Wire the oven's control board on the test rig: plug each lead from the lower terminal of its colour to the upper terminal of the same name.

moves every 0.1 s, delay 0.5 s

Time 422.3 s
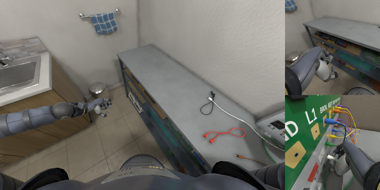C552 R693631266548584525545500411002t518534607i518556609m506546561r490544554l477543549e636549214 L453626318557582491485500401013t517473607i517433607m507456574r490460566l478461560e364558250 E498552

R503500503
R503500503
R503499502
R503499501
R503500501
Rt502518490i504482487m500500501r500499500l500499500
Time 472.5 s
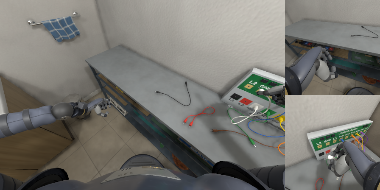C552 R638584315499584554600501500001t517536607i518558609m507545562r490544556l478542551e636548211 L453626318557582491485500401013t517473607i517433607m507456574r490460566l478461560e364558250 E498552

R527512478499518500500m500500501e499502498
R527514480499518500500e500498501
R526518481499518500500r500500501l501500501e501499504
R526520484499518500500
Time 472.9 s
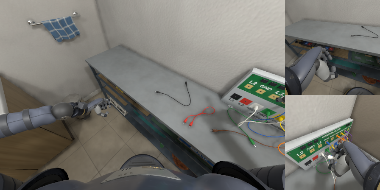C552 R648583304512585551597501476001t517536607i518558609m507545562r490544556l478542551e634547206 L453626318557582492485500401013t517473607i517433607m507456574r490460566l478461560e364558250 E498552

R528523488499515500500
R528526491499511500500
R526525496500506500500t502516492i504484489m500499501
R522521502t502519489i504481486
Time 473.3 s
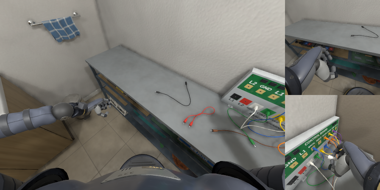C552 R662588293526586544586500449001t517535606i518557608m507546561r490544554l477542549e633547204 L452626318557582492485500401013t517473607i517433607m507456574r490460566l478461560e364558250 E498552

R516514505t503521487i505479484
R511508506t504524484i506477481
R505503505
Rt503520488i505480485m500501499r500500499
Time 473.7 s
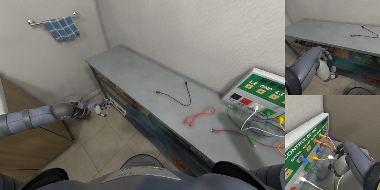C552 R674598286535586537572500431001t517535606i518557608m507546562r490544555l478542550e634547207 L452626318557582492485500401013t517473607i517433607m507456574r490460566l478461560e364558250 E498552

Rt502515492i504483489
Rt501514493i503485490
hold
hold
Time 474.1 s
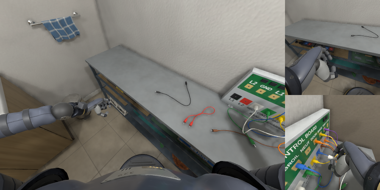C552 R682605288536586536571500430001t517535606i518557608m507545563r490544555l478542550e635547211 L452626318557582492485500401013t517473607i517433607m507456574r490460566l478461560e364558250 E498552

R496500496
R492500491
R489500487
R488499487
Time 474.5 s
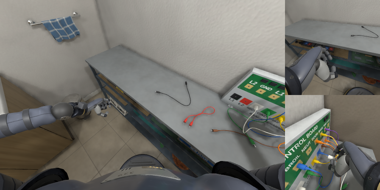C552 R682605288536586536571500430001t517535606i518557608m507546562r490544555l478542550e636547212 L453626318557582492485500401013t517473607i517433607m507456574r490460566l478461560e364558250 E498552

R489499488
R491500490
R495501494
R498500498
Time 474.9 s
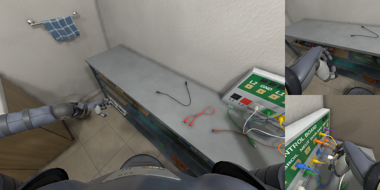C552 R680605287536586536571500430002t517535607i519557609m507546562r490544555l478542550e635547210 L452626318557582491485500401013t517473607i517433607m507456574r490460566l478461560e364558250 E498552

hold
R500500500
hold
hold
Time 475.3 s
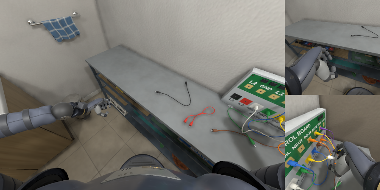C552 R676604282536586536571500430002t517535607i519557609m507546562r490544555l478542550e633546205 L453626318557582492485500401013t517473607i517433607m507456574r490460566l478461560e364558250 E498552

R505500505500501500500t502514492m500499501r500500501
R509500510
R511500513500501500500
R511500512500501500500
R511500512500501500500
R510500511500501500500
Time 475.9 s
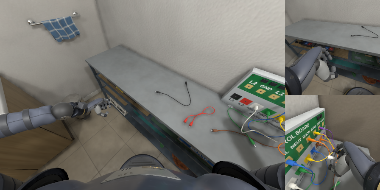C552 R675605281536586536571500430002t517535607i519557609m507546562r490544555l478542550e633546204 L453626318557582492485500401013t517473607i517433607m507456574r490460566l478461560e364558250 E498552

R510500512500501500500
R511500512500501500500
R511500512500501500500
R510500512500501500500
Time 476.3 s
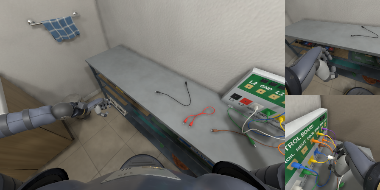C552 R680605286536586536570500429001t517535607i519557609m507545563r490544556l478542550e635547209 L452626318557582492485500401013t517473607i517433607m507456574r490460566l478461560e364558250 E498552

R510499511500502500500
R511499511
R511500512
R510500511500501499500
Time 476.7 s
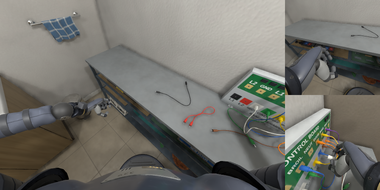C552 R684605291536586535569500428001t517535607i519557609m507545563r490544556l478542550e637547215 L453626318557582492485500401013t517473607i517433607m507456574r490460566l478461560e364558250 E498552

R506500507
hold
hold
hold
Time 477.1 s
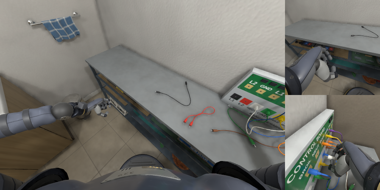C552 R689605296537586534567500426001t517535607i519557609m507545563r490544556l478542550e638548221 L453626318557582492485500401013t517473607i517433607m507456574r490460566l478461560e364558250 E498552

hold
hold
R500500502t503515492
R501499503
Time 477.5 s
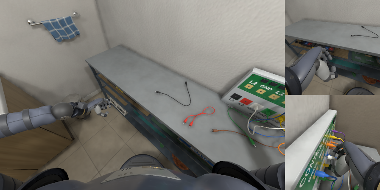C552 R692605299538586534567500426001t517535607i519557609m507545563r490544556l478542550e639549225 L452626318557582491485500401013t517473607i517433607m507456574r490460566l478461560e364558250 E498552

R501499503500500501500
R502499502
R502500502
R502500502
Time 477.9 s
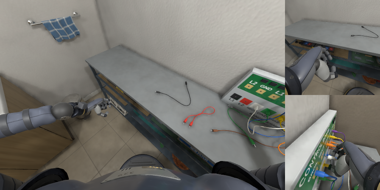C552 R692605299538586534567500426001t517535607i519557609m507545563r490544556l478542550e639549225 L452626318557582492485500401013t517473607i517433607m507456574r490460566l478461560e364558250 E498552

hold
R501499501
hold
Rt503516491i502484489
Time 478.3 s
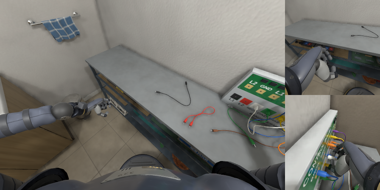C552 R692605300537586534567500426001t517535607i519557609m507545563r490544556l478542550e639549226 L453626318557582492485500401013t517473607i517433607m507456574r490460566l478461560e364558250 E498552

R501500501t504519489i503481487
Rt504522486i504479484
Rt505524484i505477482
Rt505527481i506475479
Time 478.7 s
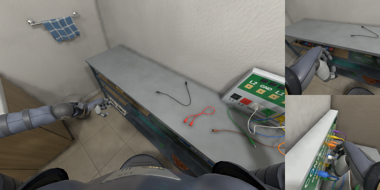C552 R693605301537586534567500426001t517535607i519557609m507545563r490544556l478542550e639549227 L453626318557582492485500401013t517473607i517433607m507456574r490460566l478461560e364558250 E498552

Rt506529478i507473476
hold
hold
R501499500500498500500t505527481i507474478
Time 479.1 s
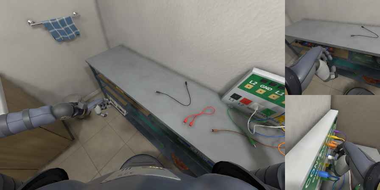C552 R693605301537586534567500426001t517535606i519557609m507545563r490544556l478542550e639549227 L453626318557582492485500401013t517473607i517433607m507456574r490460566l478461560e364558250 E498552

R502498500500496500500t504524484i506476481
R503498501500496500500t504523485i506477482
R503498503501496499500t504522486i506478483
R504498505t504521486i505479483
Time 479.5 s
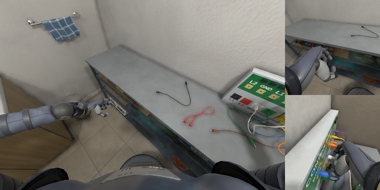C552 R693605301537586534567500426001t518535606i518557609m507545563r490544556l478542550e639549227 L453626318557582492485500401013t517473607i517433607m507456574r490460566l478461560e364558250 E498552

R504499506500500500500t504520487i505479484
R504499506500502500500
R504499507500502500500t504519488i505480485
R505500508501502500500
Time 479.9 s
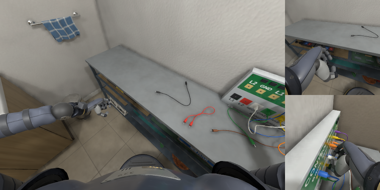C552 R694605301535587535570500429001t517535607i518557609m507545563r490544556l478542550e639549226 L453626318557582492485500401013t517473607i517433607m507456574r490460566l478461560e364558250 E498552

R506500509
Rt505519489
R504500506500500500500
Rt504519488i504481486
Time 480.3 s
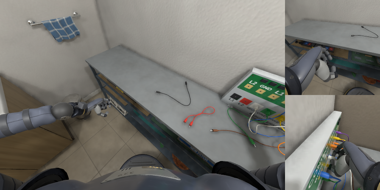C552 R695604303536586535570500429001t516535606i518557609m507545563r490544556l478542550e639549228 L453626318557582492485500401013t517473607i517433607m507456574r490460566l478461560e364558251 E498552

hold
hold
R503500506
hold
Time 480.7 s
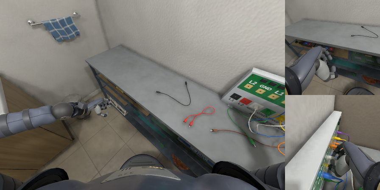C552 R696604304537586535569500428001t516535606i518557609m507545563r490544556l478542550e639549230 L453626318557582492485500401013t517473607i517433607m507456574r490460566l478461560e364558251 E498552

hold
Rt505516491i504483488
Rt505514492i503485490
Rt505513493i503486491
Rt505512494i503487492
R501500505t505511494
R500500503t503508496i502490494
Rt501503499i501496498
Rt500499500i500501500
Rt500498500i500502500
Rt500496501i500503500
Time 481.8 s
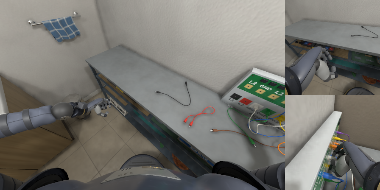C552 R696604304537586535569500427001t515535606i518558609m507545563r490544556l478542550e640550231 L453626318557582492485500401013t517473607i517433607m507456574r490460566l478461560e364558251 E498552

Rt500495500i500503499
Rt501497500i499506499m500499505r500498503l500500503
Rt502499500i499505499m500499506r500499503l500499504
R499499498t502497500i499505499m500500506r500499505l501497506
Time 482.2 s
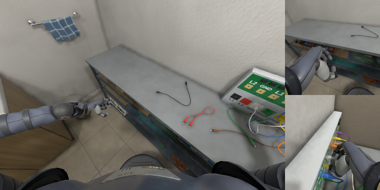C552 R696604304537586535569500428002t515534606i518559609m507545563r490544556l478542550e639549230 L453626318557582492485500401013t517473607i517433607m507456574r490460566l478461560e364558250 E498552

R493493492i500502499m500500506r500499503l501499503
R486486485t501497500m500500505r500497504l501498504
R477477480500498500500m500500504r500499504e497500472
R472473480500495500500r500499503l501499503e494500466
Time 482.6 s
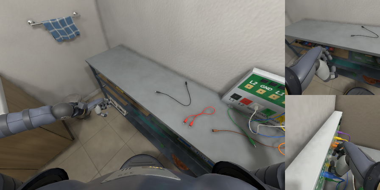C552 R696604304537586535569500428009t515530606i518563608m507544564r490543557l478542551e639549230 L452626318557582492485500401013t517473607i517433607m507456574r490460566l478461560e364558250 E498552

R474476489500489500500r500500502l500500502e494500470
R478483500500483500500r500500502
R483488507500481500500
R485491509500481500500
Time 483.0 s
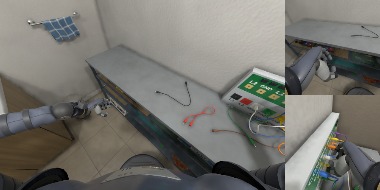C552 R692600300537586535569500428013t517527606i517567607m507544573r490540562l478540557e639549225 L452626318557582491485500401013t517473607i517433607m507456574r490460566l478461560e364558250 E498552

R485493510501481500500
R483494510501480500500
R482494510501480500500
R482495511501481500500
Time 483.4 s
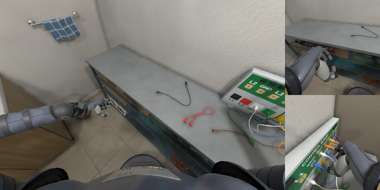C552 R682591297531586541579500439014t517527606i517567607m507544574r490540565l478539560e636549214 L453626318557582492485500401013t517473607i517433607m507456574r490460566l478461560e364558250 E498552

R481497512500481500500
R480498512500481500500e497504492
R479499511501481500500
R479499511501481500500
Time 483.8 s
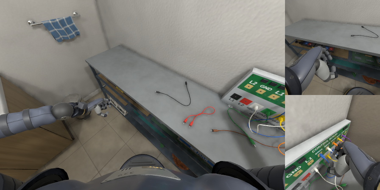C552 R674588302516586549595500468014t517527606i517567607m507544574r490540566l478539560e634548207 L453626318557582491485500401013t517473607i517433607m507456574r490460566l478461560e364558250 E498552

R478500511501480500500
R477501511501480500500
R477503511501481500500
R477504510500481501500
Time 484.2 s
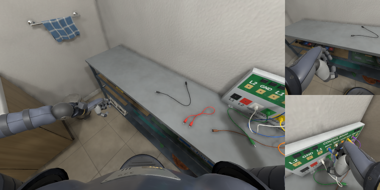C552 R665587307502585552600500495014t517527606i517567607m507544574r490540566l478539560e632549203 L453626318557582491485500401013t517473607i517433607m507456574r490460566l478461560e364558250 E498552

R476504510500481501500
R476504509501481500500e500502500
R476506509501481500500
R476506509501481501500
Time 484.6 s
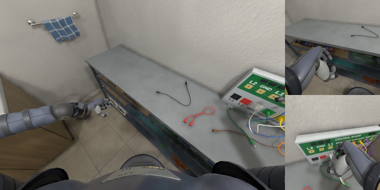C552 R656587311489585552598500521014t517527606i517567607m507544574r490540566l478539560e631549200 L453626318557582492485500401013t517473607i517433607m507456574r490460566l478461560e364558250 E498552

R476508508500481501500
R476509507500480500500
R477509506501480500500
R477509506501481500500
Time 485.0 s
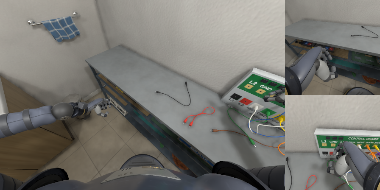C552 R644589316473584546586500551014t517527606i517567607m507544574r490540566l478539560e631549200 L453626318557582491485500401013t517473607i517433607m507456574r490460566l478461560e364558250 E498552

R477510505500481501500e505508510
R477511504500481501500
R478511504500481500500
R478512503500480500500
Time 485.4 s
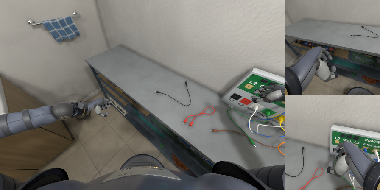C552 R633592319460584537568500573014t517527606i517567607m507544574r490540566l478539560e632548202 L453626318557582492485500401013t517473607i517433607m507456574r490460566l478461560e364558250 E498552

R478512502500480500500
R479513502501481500500
R480514501501481501500
R480514500500481501500
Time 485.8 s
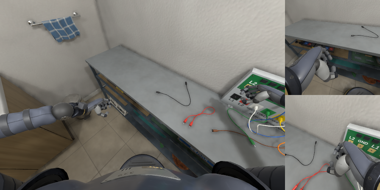C552 R623597321451583525545500589014t517527606i517567607m507544574r490540566l478539560e634551206 L452626318557582492485500401013t517473607i517433607m507456574r490460566l478461560e364558250 E498552

R481514499500481500500
R482515499500480500500
R483515498500480500500
R483515498500481500500
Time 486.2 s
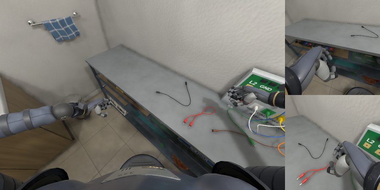C552 R613603321445583510518500598014t517527606i517567607m507544574r490540566l478539560e636553212 L453626318557582492485500401013t517473607i517433607m507456574r490460566l478461560e364558250 E498552

R484516497500481500500
R485516496500481501500
R487516496500481501500
R488517495500481500500
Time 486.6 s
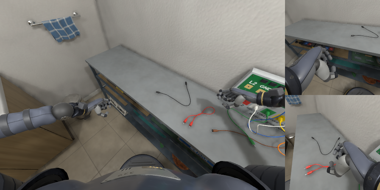C552 R605609320444583494488500599014t517527606i517567607m507544574r490540566l478539560e638554221 L453626318557582492485500401013t517473607i517433607m507456574r490460566l478461560e364558250 E498552

R488518494500481500500
R488519494500481500500
R486522494499481500500
R484526495499483500500
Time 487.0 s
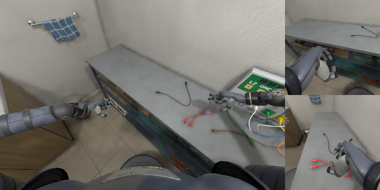C552 R598616318447582478461500592014t517527606i517567607m507544574r490540566l478539560e639554231 L453626318557582492485500401013t517473607i517433607m507456574r490460566l478461560e364558250 E498552

R482528497500489500500
R483527497500495500500
R487521496
R491514496e498508503
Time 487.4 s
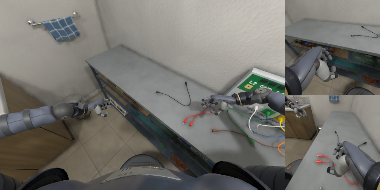C552 R593624315456582464437499577014t517527606i517567607m507544574r490540566l478539560e639553243 L452626318557582492485500401013t517473607i517433607m507456574r490460566l478461560e364558250 E498552

R495507498e500505500
hold
hold
hold
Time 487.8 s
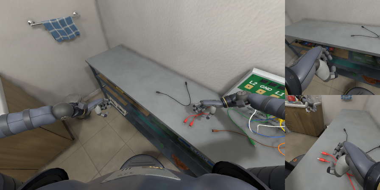C552 R586635313461582457426500567014t517527606i517567607m507544574r490540566l478539560e637554254 L453626318557582491485500401013t517473607i517433607m507456574r490460566l478461560e364558250 E498552

hold
R496507492500499500500
R491514485500498500500
R490516482
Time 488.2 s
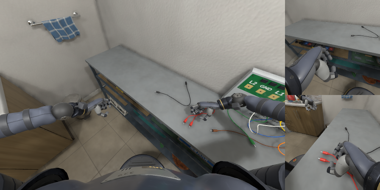C552 R585638313461582458426500568014t517527606i517567607m507544574r490540566l478539560e637555256 L453626318557582491485500401013t517473607i517433607m507456574r490460566l478461560e364558250 E498552

R490514484
R493512489
R496510494
R500508496
R503506496
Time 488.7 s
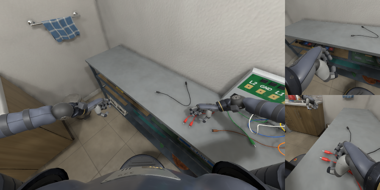C552 R583641310462582457425500567014t517527606i517567607m507544574r490540566l478539560e637556255 L453626318557582492485500401013t517473607i517433607m507456574r490460566l478461560e364558250 E498552

R504506496
R504506497
R502504499l501500500
R501503499500500500500
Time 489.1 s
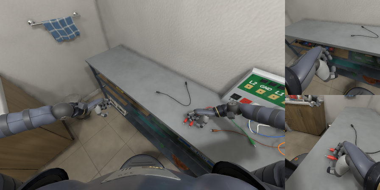C552 R580646305462582457425500566014t517527606i517567607m507544574r490540566l478539560e637557255 L453626318557582492485500401013t517473607i517433607m507456574r490460566l478461560e364558250 E498552

hold
hold
hold
Rt500505500i500496500
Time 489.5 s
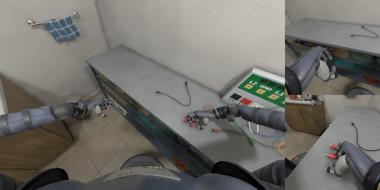C552 R581648304462582457425500566014t517527606i517568607m507544574r490540566l478539560e637558255 L453626318557582492485500401013t517473607i517433607m507456574r490460566l478461560e364558250 E498552

hold
Ri500496500
Ri500496500
Ri500496500
